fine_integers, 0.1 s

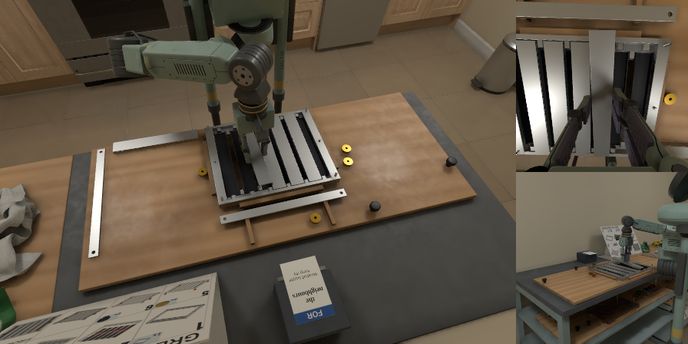R 581 -70 965, 6 0 -100, 2 -100 0, 33. Base. Camera 1026 -164 1556, -54 12 -84, 24 97 -1
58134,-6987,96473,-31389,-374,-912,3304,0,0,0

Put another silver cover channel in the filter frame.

57811,-7677,95773,-31408,40,-770,2555,-4,-1,-1
